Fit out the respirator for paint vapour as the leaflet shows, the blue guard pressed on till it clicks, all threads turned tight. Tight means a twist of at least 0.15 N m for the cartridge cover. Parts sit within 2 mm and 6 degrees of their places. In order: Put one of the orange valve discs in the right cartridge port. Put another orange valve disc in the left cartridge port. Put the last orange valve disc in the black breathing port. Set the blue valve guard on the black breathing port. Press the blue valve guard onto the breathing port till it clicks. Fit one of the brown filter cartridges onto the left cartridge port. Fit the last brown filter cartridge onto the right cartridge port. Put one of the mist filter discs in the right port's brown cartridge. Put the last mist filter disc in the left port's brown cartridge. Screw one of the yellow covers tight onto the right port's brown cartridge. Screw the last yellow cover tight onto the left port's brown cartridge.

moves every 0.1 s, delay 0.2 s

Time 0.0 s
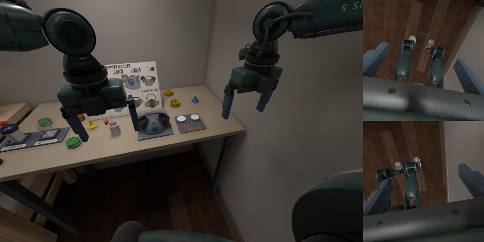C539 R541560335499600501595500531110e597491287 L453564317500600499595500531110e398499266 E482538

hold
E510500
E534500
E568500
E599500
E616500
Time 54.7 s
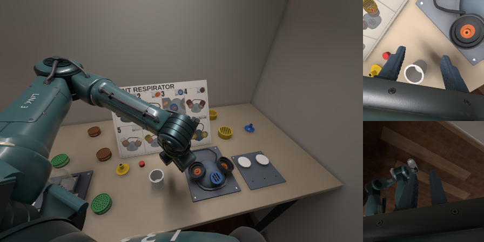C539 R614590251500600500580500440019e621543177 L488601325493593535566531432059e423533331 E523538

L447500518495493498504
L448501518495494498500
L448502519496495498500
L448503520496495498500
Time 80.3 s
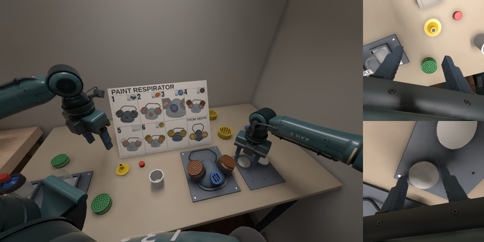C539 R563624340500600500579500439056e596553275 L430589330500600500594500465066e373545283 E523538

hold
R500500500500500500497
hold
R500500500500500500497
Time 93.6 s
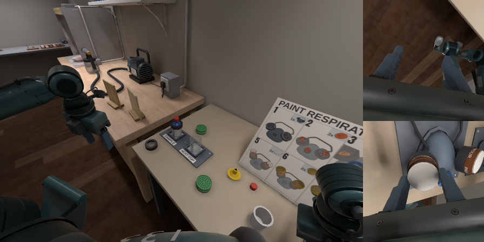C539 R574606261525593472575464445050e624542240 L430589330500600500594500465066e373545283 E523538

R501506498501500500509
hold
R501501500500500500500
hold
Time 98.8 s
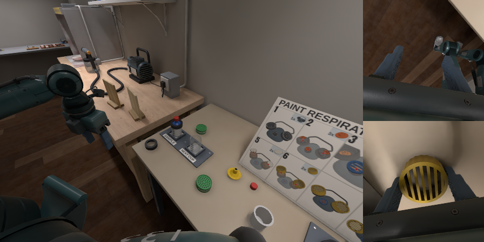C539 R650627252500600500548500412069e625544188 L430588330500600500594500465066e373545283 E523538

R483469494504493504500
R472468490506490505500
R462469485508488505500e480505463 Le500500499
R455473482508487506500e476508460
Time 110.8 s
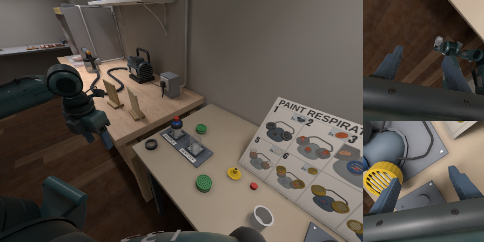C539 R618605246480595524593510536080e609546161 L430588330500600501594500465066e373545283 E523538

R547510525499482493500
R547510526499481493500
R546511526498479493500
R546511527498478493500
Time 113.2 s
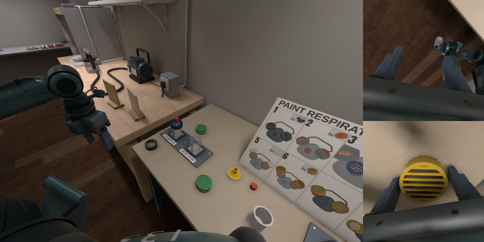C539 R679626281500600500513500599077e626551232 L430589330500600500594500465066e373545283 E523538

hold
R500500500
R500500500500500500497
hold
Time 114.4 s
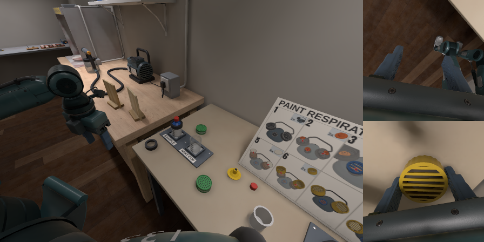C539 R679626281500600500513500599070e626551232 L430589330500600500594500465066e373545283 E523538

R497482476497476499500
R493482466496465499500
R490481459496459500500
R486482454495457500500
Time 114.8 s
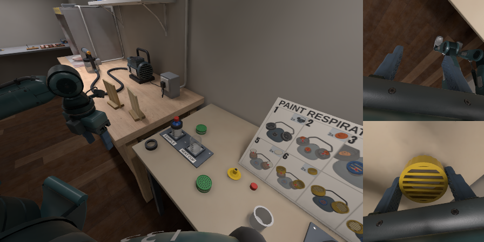C539 R678619276501600498495502600070e628546224 L430589330500600500594500465066e373545283 E523538

R483485453494457501500
R478487453493456502500
R474489454493456502500
R470489456493456503500
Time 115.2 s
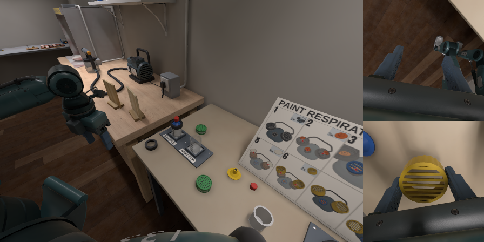C539 R671611255506600492432510573070e627542195 L430589330500600500594500465066e373545283 E523538

R467488461492457504500e480507455
R465487469492458504500e481510463
R464486476492458505500
R462484484491457506500
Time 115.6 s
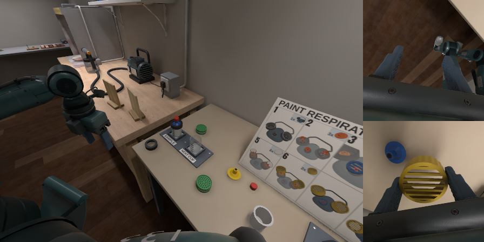C539 R660607239510599488403513523070e621544179 L430589330500600500594500465066e373545283 E523538

R461483492490457506500
R461482500490457506500
R461483506490458507500
R460485513490458508500e508498512
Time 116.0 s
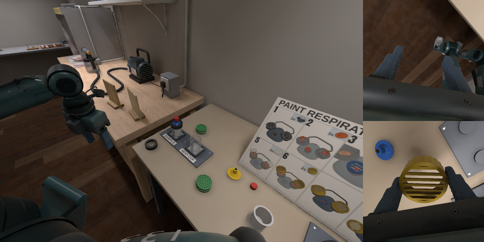C539 R644600231514598484409506459070e615546169 L430589330500600501594500465066e373545283 E523538

R459487518490458508500e512500518
R459489521490458509500
R459492523489458509500
R458496526489458509500
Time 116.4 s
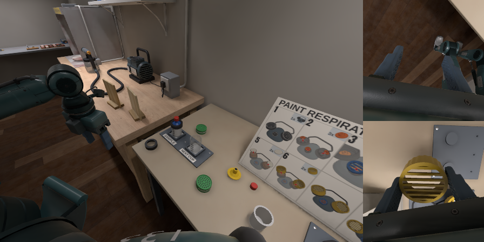C539 R626593235517596480451490413070e618545172 L430589330500600500594500465066e373545283 E523538

R457499527490458509500
R457503528490459510500
R457506529489459510500
R456509529488459511500
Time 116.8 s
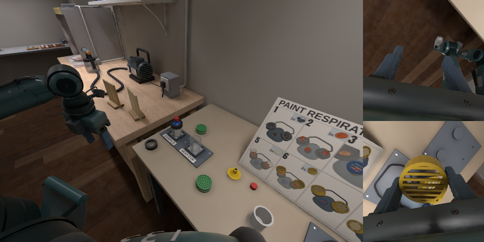C539 R609591246520595476513473405070e626541190 L430589330500600500594500465066e373545283 E523538

R455512528489460511500e500493569
R454516526489460511500e494497569
R456518523489461510500
R465518515491468509500
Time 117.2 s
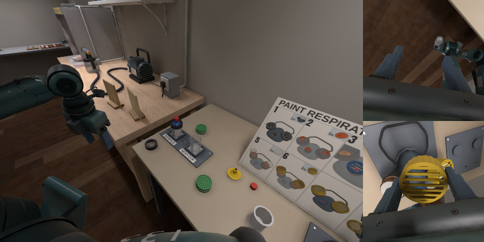C539 R590594258521594473569466436070e629539218 L430589330500600500594500465066e373545283 E523538

R476514506494478507500
R488508501497489504500
R496503500
hold
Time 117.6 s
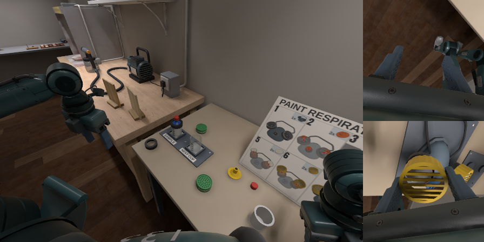C539 R575601264524593471593470480070e624540240 L430588330500600500594500465066e373545283 E523538

hold
R501503497500500501500
R502506495
R503510494
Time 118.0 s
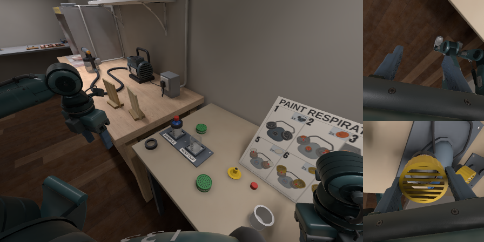C539 R574601264523593471594471483070e624541241 L430588330500600500594500465066e373545283 E523538

R503512495
R503513496
R503512496
R503510497
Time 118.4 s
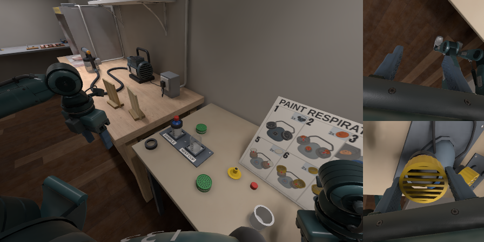C539 R575605262522593471595472483070e625543239 L430588330500600500594500465066e373545283 E523538

R502507498
R501505499
R501504499501503499500
R501503499506521494500
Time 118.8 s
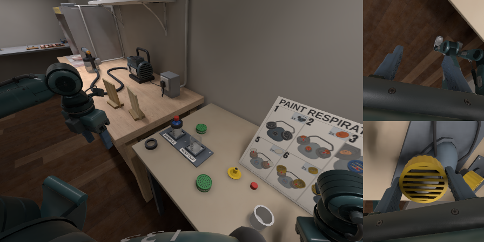C539 R576610261522593471594472483070e625545237 L430588330500600500594500465066e373545283 E523538

R501502499511539488497
R501502499512549485500e500501499
R501502499513551485500
R500502499513551484500
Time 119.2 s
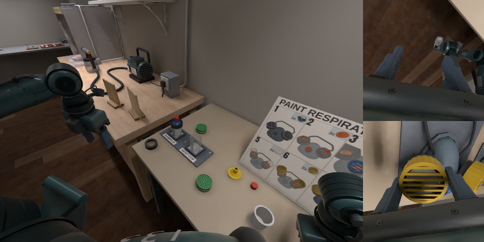C539 R576610260522593472583466455069e626546236 L430588330500600500594500465066e373545283 E523538

R500502499513551484500
R500502499513551485500e500499499
R500502499513551485500
R500502499513551484500
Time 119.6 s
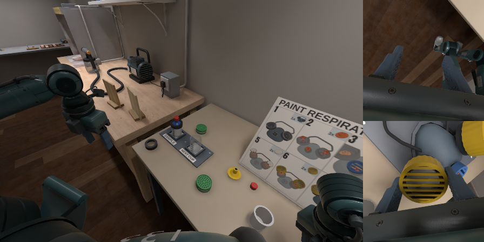C539 R576611260523593471521467408069e625547236 L430588330500600500594500465066e373545283 E523538

R500502499513551484500
R500502499513551485500
R500502499513551485500
R500502499513550485500e499501500
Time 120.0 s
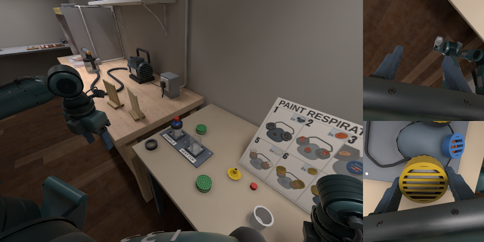C539 R576612260523593471446488417069e626548236 L430589330500600500594500465066e373545283 E523538

R500502500513550484500
R500502500513551484500
R500502500513551485500
R500502500513551485500
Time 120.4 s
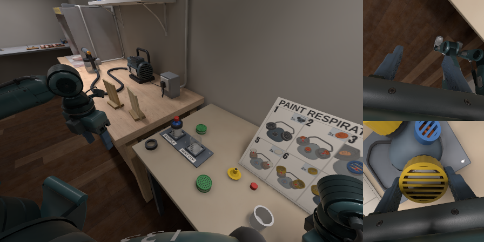C539 R576611260523593471404516475069e626549236 L430589330500600500594500465066e373545283 E523538

R500502500513551484500e500502500
R500502500513551484500
R500502500513551485500
R500502500513551485500e500501499
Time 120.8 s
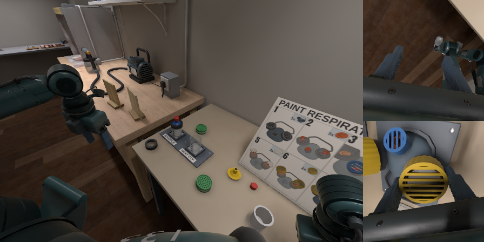C539 R576612260523593471420535549069e625550236 L430589330500600501594500465066e373545283 E523538

R500502500512548485500
R500502500508530491500
R500502500503511497500
hold
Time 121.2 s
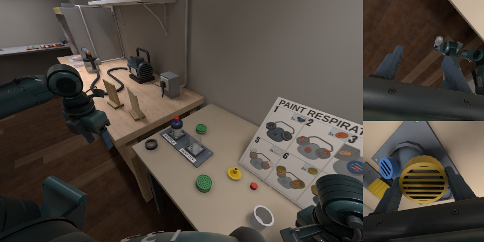C539 R576612260523593471483533593069e625551236 L430588330500600500594500465066e373545283 E523538

hold
R500502500500500500511
hold
hold
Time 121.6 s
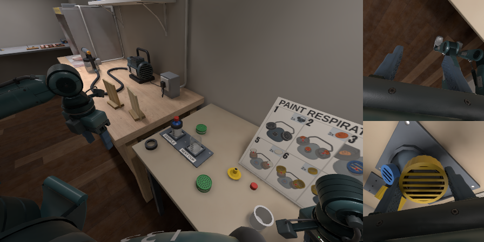C539 R576612260523593471493531595069e625551236 L430588330500600500594500465066e373545283 E523538

hold
R500499500500497501500
R500499500495479507500
R500500500490460513500
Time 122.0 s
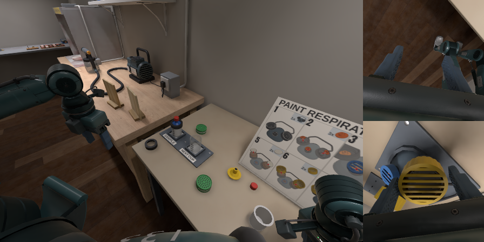C539 R576612260523593471492531595080e625551235 L430588330500600500594500465066e373545283 E523538

R500500500488451515500
R501500499487449516500
R500500499487449516500e500494501
R500500500487449516500
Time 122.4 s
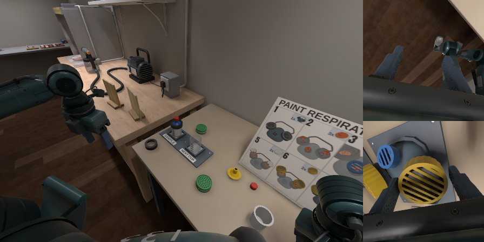C539 R576612260523593471438536569080e625551235 L430588330500600500594500465066e373545283 E523538

R500500500487448516500
R500500500487448516500
R501500500487449516500
R501500500487449516500
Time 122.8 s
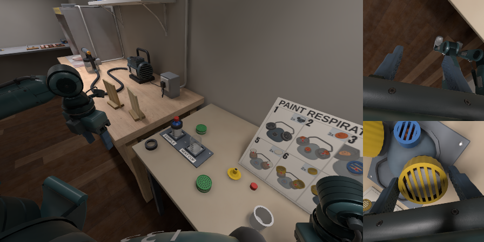C539 R576612260522593471403523498080e626550235 L430589330500600500594500465066e373545283 E523538

R500500500487449516500
R500500500487448516500e500494502
R500500500487448516500
R500500500487449516500
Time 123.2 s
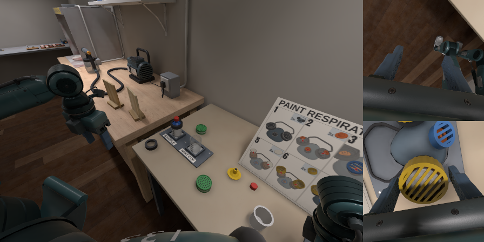C539 R576612260522593471430495429080e626549235 L430589330500600500594500465066e373545283 E523538

R500500500487449516500
R500500501487449516497
R500500501487448516500
R500500500487448516500
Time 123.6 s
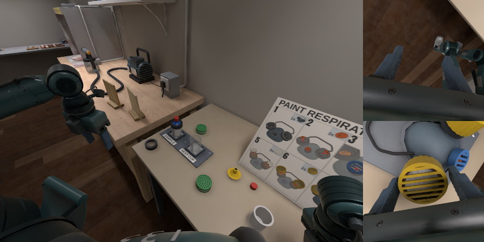C539 R576612260522593471501470404079e626548236 L430588330500600500594500465066e373545283 E523538

R500500500487449516500
R500500500488452515497e500496501
R500500500492469509500
R500500500497489503497
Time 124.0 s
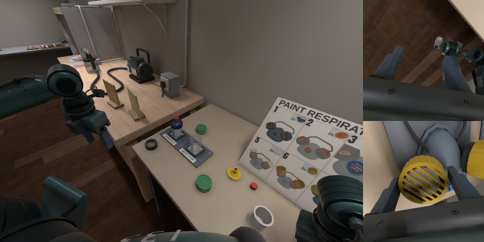C539 R576612260522593471572465440074e626547236 L430588330500600500594500465066e373545283 E523538

hold
R500500500500500500497
R500500500
R500500500500500500497
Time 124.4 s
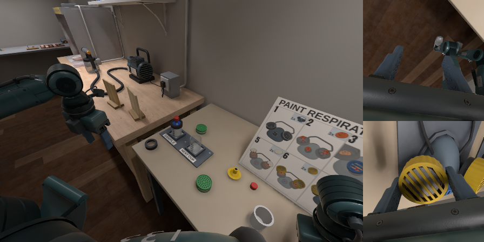C539 R576612260522593471583466456069e625546236 L430588330500600500594500465066e373545283 E523538

hold
R500500500501504499500
R500500500505521494500
R500500500510540488500
R500500500513550485500
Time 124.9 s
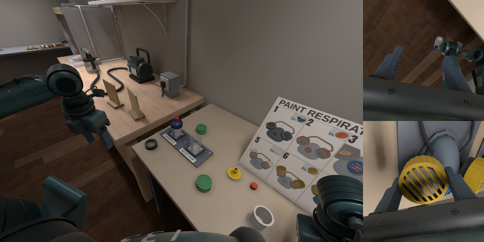C539 R576612260522593471582466454069e625546236 L430588330500600500594500465066e373545283 E523538

R500500500513551484500e500500500
R500500500513551484500
R500500500514551484500
R500500500514552484500
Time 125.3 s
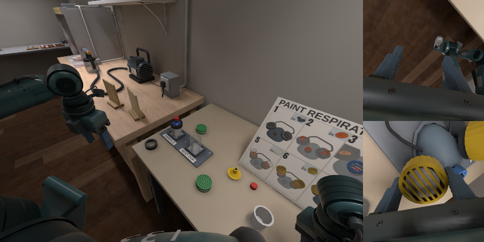C539 R576612260522593471528465410069e625547236 L430588330500600500594500465066e373545283 E523538

R500500500513552484500e501500499
R500501500513551484500
R500500500514551484500
R500500500514552484500
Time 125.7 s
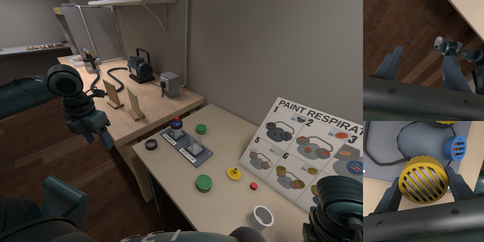C539 R576612260522593471451485414069e626548236 L430589330500600500594500465066e373545283 E523538

R500501500514552484500
R499501500513551484500e500500501
R499500499513551484500
R499500500513551484500
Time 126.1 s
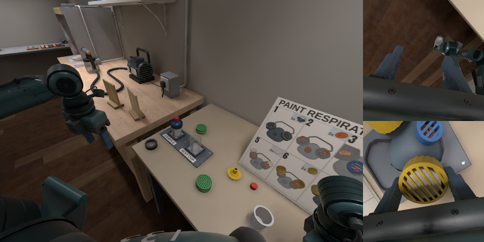C539 R576612260522593471403518483069e626549235 L430588330500600500594500465066e373545283 E523538

R500500500513552484500
R500500500513552484500
R500500500513552484500e500502499
R500500500513551484500
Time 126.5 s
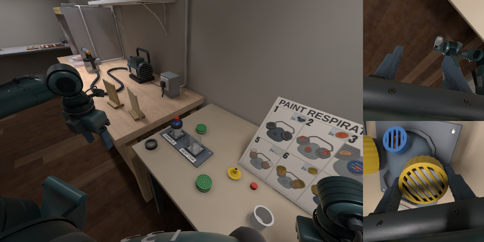C539 R576612260522593471419534548069e626550235 L430588330500600500594500465066e373545283 E523538

R499501501512548485500
R499501500508531491508
R500501500504513496500
hold
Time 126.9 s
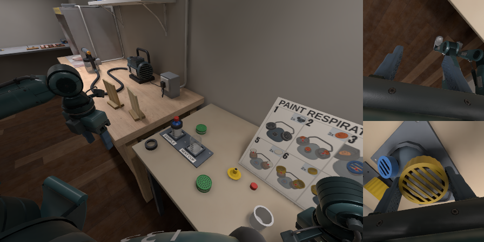C539 R576613260523593471482533592070e625552235 L430589330500600501594500465066e373545283 E523538

hold
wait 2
R500501501500501500511
hold
R500500500
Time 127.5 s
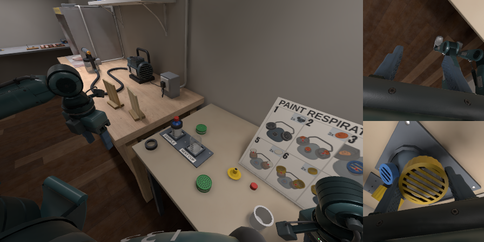C539 R576613260523593471493531595069e625552235 L430589330500600500594500465066e373545283 E523538

hold
hold
hold
R497486505e500486507
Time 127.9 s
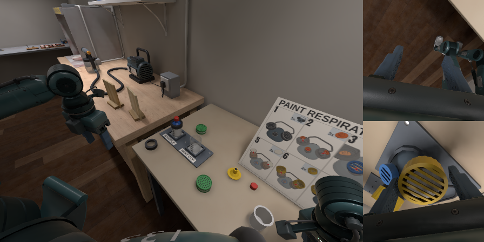C539 R576613260523593471494531595080e625552235 L430589330500600500594500465066e373545283 E523538

R495471509501500501500e498475511
R500465508503500502500e502475498
R509465503505500504500e508480478
R523465498507500506500e511483454 Le499499500
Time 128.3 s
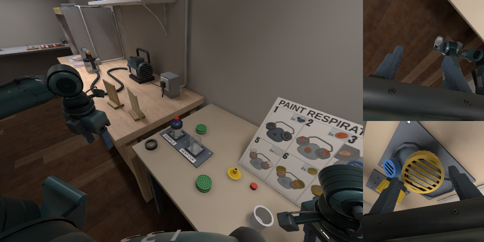C539 R575605262522593472494530595080e625547237 L430589330500600500594500465066e373545283 E523538

R535467494508500507500e510488436
R543474489509500507500
R547482486509500507500
R549487483509500508500
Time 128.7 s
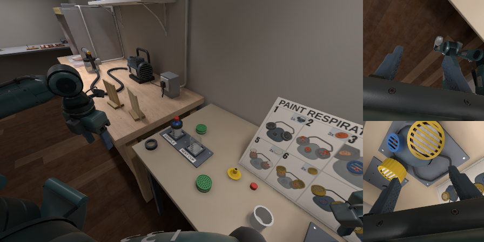C539 R589589260512598485491516598080e629539211 L430589330500600500594500465066e373545283 E523538

R548489483508500507500
R538489485507500505500
R526490489505500503500
R513494495502500502500
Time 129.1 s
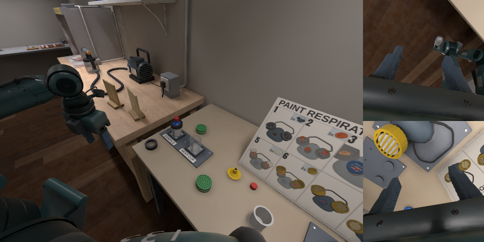C539 R606585254502600497490504599080e625541188 L430589330500600500594500465066e373545283 E523538

hold
R500500500
hold
hold
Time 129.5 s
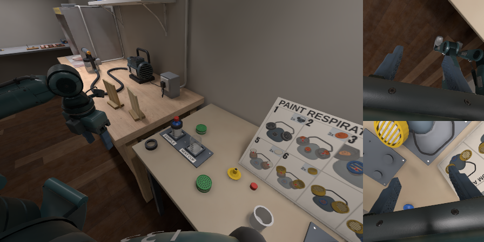C539 R611582252499600500490500600080e622542180 L430589330500600500594500465066e373545283 E523538

hold
hold
hold
hold
